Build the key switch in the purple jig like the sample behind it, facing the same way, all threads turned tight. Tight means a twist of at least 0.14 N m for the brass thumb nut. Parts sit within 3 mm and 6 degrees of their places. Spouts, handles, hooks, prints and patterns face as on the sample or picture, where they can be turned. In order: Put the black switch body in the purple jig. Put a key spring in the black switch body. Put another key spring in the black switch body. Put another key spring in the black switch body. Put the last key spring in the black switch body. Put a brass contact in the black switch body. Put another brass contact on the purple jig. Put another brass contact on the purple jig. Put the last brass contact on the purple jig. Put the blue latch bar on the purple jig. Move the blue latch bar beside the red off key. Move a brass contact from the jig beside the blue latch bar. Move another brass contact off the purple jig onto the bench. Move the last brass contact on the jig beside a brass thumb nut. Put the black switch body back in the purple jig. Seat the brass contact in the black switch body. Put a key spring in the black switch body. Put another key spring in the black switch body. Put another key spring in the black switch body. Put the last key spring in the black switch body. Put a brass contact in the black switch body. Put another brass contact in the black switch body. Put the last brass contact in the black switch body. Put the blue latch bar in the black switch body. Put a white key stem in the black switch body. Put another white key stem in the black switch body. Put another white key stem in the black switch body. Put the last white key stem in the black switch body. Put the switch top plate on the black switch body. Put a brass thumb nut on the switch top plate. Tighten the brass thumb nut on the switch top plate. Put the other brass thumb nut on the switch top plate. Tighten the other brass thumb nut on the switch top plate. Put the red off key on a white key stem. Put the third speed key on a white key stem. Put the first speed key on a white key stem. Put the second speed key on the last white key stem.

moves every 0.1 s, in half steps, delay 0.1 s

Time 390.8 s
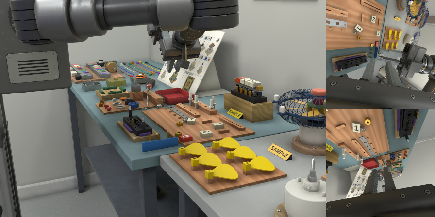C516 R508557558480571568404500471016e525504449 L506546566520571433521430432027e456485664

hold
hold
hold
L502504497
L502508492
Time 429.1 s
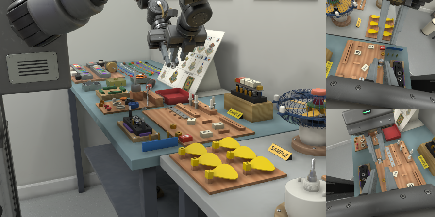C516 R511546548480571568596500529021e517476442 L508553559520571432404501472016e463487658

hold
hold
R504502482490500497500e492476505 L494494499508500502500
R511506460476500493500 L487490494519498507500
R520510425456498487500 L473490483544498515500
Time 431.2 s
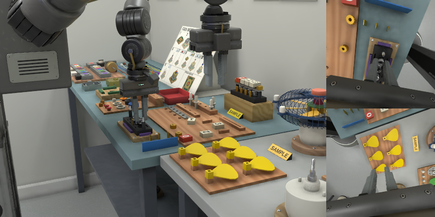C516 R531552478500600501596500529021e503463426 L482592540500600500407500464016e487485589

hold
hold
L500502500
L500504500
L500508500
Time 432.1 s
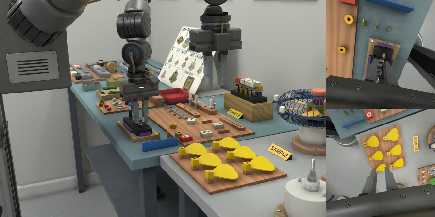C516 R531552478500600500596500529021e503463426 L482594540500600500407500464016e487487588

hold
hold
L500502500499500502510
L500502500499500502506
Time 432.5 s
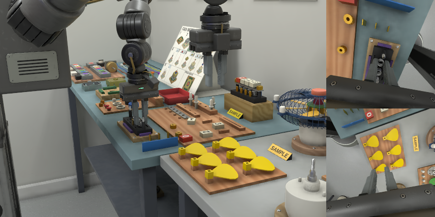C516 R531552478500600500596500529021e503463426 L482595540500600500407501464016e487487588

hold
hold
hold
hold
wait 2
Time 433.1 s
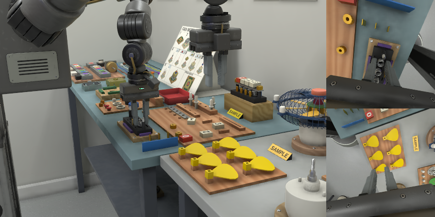C516 R531552478500600500596500529021e503463426 L482595540500600500407500464022e487487588

L500492500
L500482500
L499460502
L499442506498496499500
L499430521490482494500
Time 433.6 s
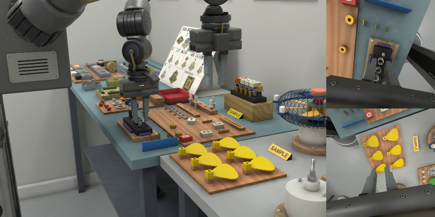C516 R531552478500600500596500529021e503463426 L482591540500600500407500464022e486484589

L499432544481466493500
L497452578472444492500
L496474606470426496500e470498672
L493494622475414503500e460512670
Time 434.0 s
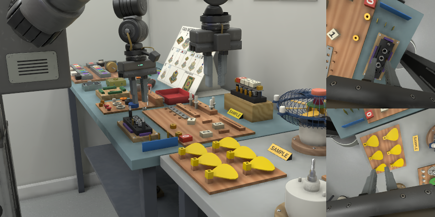C516 R531552478500600501596500529021e503463426 L482579548506599489417499445022e483476608

L493504627482410510500e448514654
L491510626488410516500e441518640
L490512628491410518500e430520633
L489514629491410518500e418518626
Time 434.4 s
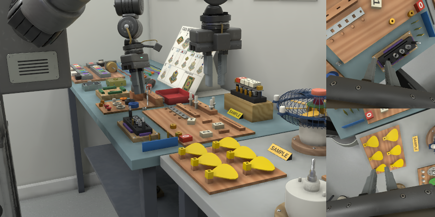C516 R531552478500600500596500529021e503463426 L480579573511597480464485408022e474479640

L488518626491414518500e412520613
L492522612492424516500e417524597
L494530595493436515500e431532575
L495544562497456510500e460540546
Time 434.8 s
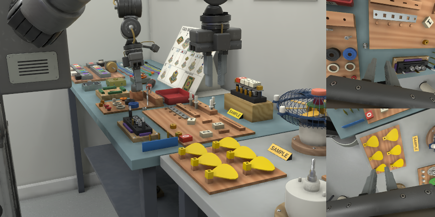C516 R530552478500600500596500529021e502463426 L478582598511597480523478405022e457483663

L498554534499476506500e487544525
L500548512
L501534503500498500500
hold
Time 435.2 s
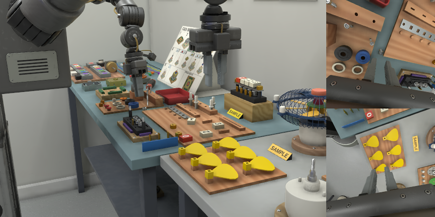C516 R531552478500600500596500529021e503463426 L478591607510597480544478413022e452492670

L498504499
hold
L500500500
hold
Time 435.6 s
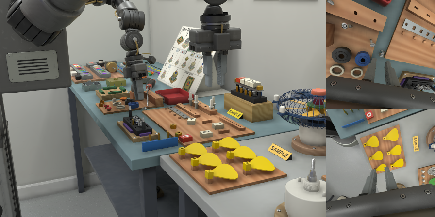C516 R530552478500600500596500529021e503463426 L478593607510597480544477413022e452493670

L500504500502500501500
L502510497503500502500
L504520493503500502500
L505528491503500502500
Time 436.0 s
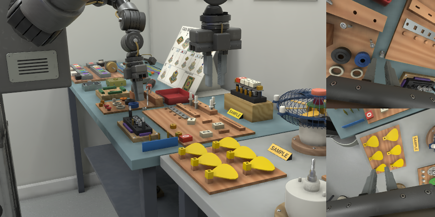C516 R530552478500600500596500529021e503463426 L478595606509598481544479413022e454494669

L504534493e515540491
Re497494505 L502534492502500501500e511546497
L501528494
L501516498
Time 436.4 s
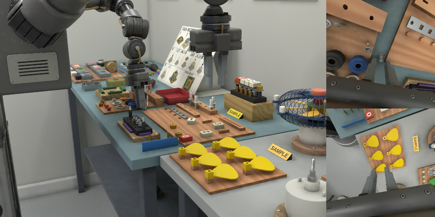C516 R531552478500600500596500529021e502463426 L479601605508598483544481412022e457501667

L501510498
hold
hold
L499500502501500498478
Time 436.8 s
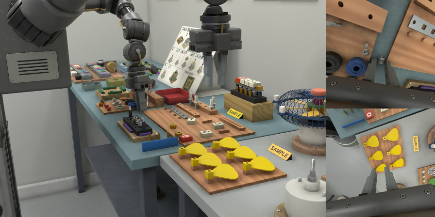C516 R531552478500600500596500529021e502462426 L479603604508598483544481412022e458503667

hold
L500500500500500500500
hold
hold
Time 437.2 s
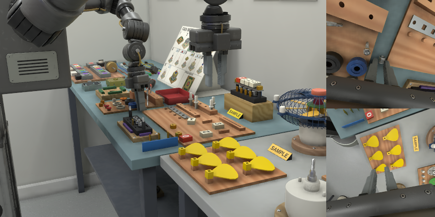C516 R530552478500600500596500529021e502462426 L479603605509598483544481412016e458503667

hold
L500496500
L499492502
L497488501
L498490499
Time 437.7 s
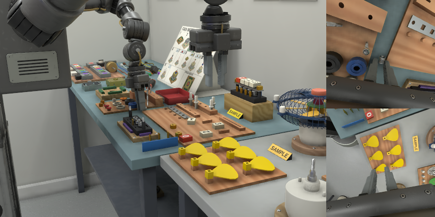C516 R531552478500600500596500529021e502462426 L479602605509598483544481412016e458503667

hold
L500498500
hold
hold
hold
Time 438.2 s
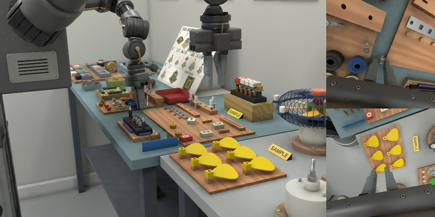C516 R531552478500600500596500529021e502462426 L479601605509598483544481412016e457502667

L500494500
L500484500
L500464500
L500444500
L500424500
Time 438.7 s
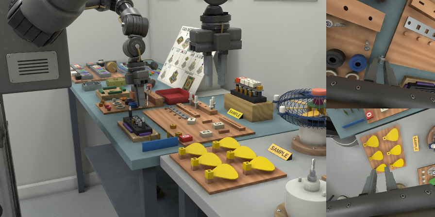C516 R531552478500600500596500529021e502462426 L479598605509598483544481412016e457499667

L499412497e481426500
L502412492498506499500e479426496
R499498502500500500506 L509420485496516495500
R496492514506500501500 L519440469492532490500
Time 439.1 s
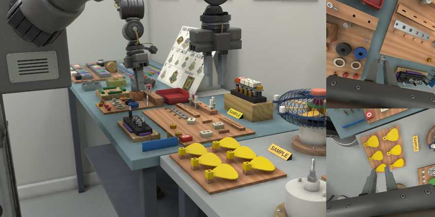C516 R531552478500600500596500529021e502462426 L479581604509598483543480412016e453486667

R492482533514500504500 L530456455489548487500
R485468559525500508500e500520481 L537470443486558480500
R479456581535500512500e502526478 L540474438486562477500
R474446597543500514500 L541476436486564473500
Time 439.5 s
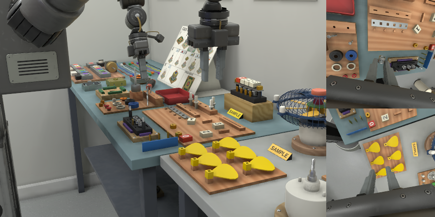C516 R529548484497600509596500529027e502463425 L484571596511596473513472405016e453482666

R471440604546500514500 L539474437485564470500
R472438607547500515500 L539474437485562467500e513512494
R471436609547500515500 L539474440486560466500
R472438607547500515500 L540474438488560462500
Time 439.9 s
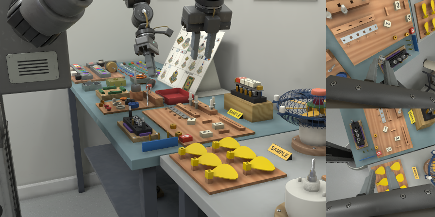C516 R524537504488592538596500529027e502468421 L492566583514590458466465413016e456484665

R474444601546500514500e511530493 L541474436489560460500
R476464589538500511500 L540474438488558458500
R478488578528500508500 L540472438489556456500
R480518567516500505500 L538474441490552454500
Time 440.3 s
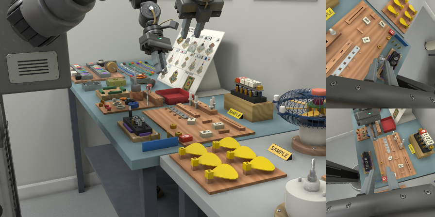C516 R519526524481576563596500529027e505473421 L500561570517582445426474438016e460487662

R482538557 L535476446491546457500e519512484
R483548551 L528482458493534465500
R485550547 L517488473496522476500
R485550547 L508494486497510489500
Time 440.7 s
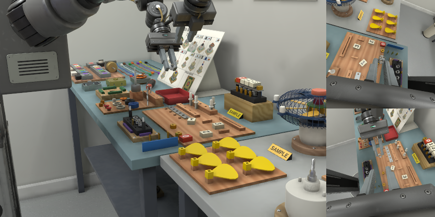C516 R515532536479571567596500529027e511478427 L507556560520573434406496467016e464490658

R484550549 L502496497498504496500
R485548547e527516544 L500498500
R487544541e522514544
R490534531
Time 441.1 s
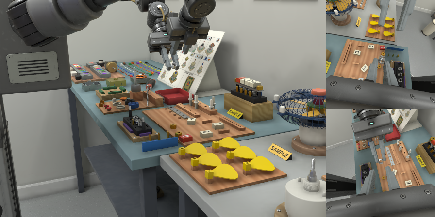C516 R512542546479571568596500529027e517481437 L509556558520570432404500471016e464491658

R492524521
R497512510
hold
hold
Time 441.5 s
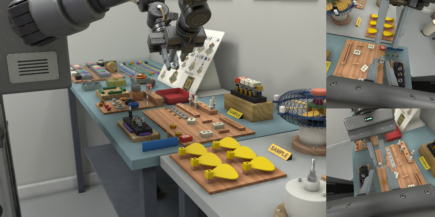C516 R511548551479571568596500529027e520484442 L509556558520570432404500471016e464491658

R500498500
hold
hold
R500498500
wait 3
R498504503
R498508508
